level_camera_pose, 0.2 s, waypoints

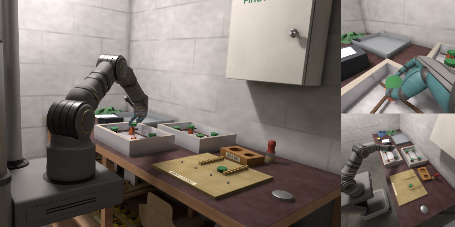R -167 300 1433, -55 73 40, 59 0 81, 21, tips 12 15 104, 12 60 105, 6 38 53. Camera 1199, 1 17 99, 100 -6 0
R458575608445573540559500581021t500500500i500500500m500500500

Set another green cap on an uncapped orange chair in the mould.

R457579609445573540559500580006t501512498i502489497
